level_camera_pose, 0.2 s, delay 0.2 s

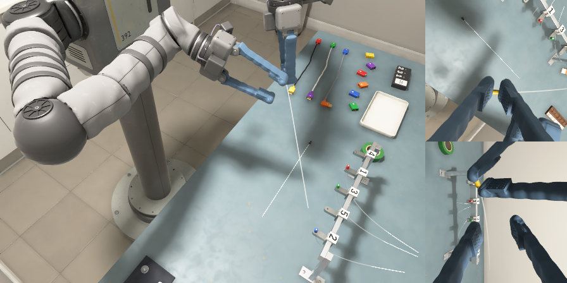R 134 446 513, 88 33 -34, 34 -94 -3, 40. L 177 463 570, 18 94 -31, 1 -31 -95, 8. Camera 750, 0 78 63, 100 0 0
R533611378588533466534406497040 L544616392518594469501469405008

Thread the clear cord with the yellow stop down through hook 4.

R534611378588533466534406497040 L545613392520593470507468405008
